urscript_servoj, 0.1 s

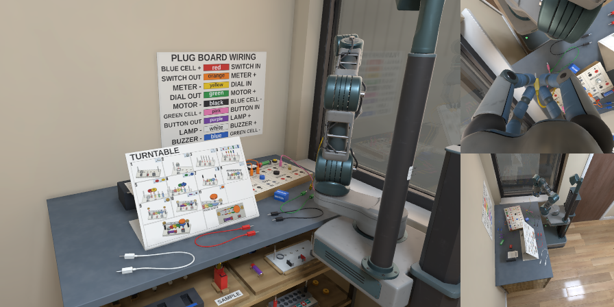R joints -20 72 -27 99 -15 111 -51, 310 -71 334, -10 -2 -99, 97 23 -11, 16, tips 0 -18 157, 18 0 158, 0 18 157, -18 0 157. Torso joints 561. Base. Camera -468 866 610, 81 -49 -33, -51 -86 2
servoj([-0.3476, 1.2529, -0.4774, 1.7343, -0.2652, 1.9430, -0.8918])
rq_move(229)
set_thumb([0.000, -0.018, 0.157])
set_index([0.018, 0.000, 0.158])
set_middle([0.000, 0.018, 0.157])
set_ring([-0.018, 0.000, 0.157])
set_torso([0.561])
set_base([0.000, 0.000, 0.0000])

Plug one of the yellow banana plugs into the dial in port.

servoj([-0.3542, 1.2245, -0.5059, 1.6313, -0.1738, 1.9314, -0.9322])
rq_move(253)
set_thumb([0.000, -0.018, 0.158])
set_middle([0.000, 0.000, 0.148])
set_ring([-0.002, 0.000, 0.149])
set_base([0.000, 0.000, 0.0003])
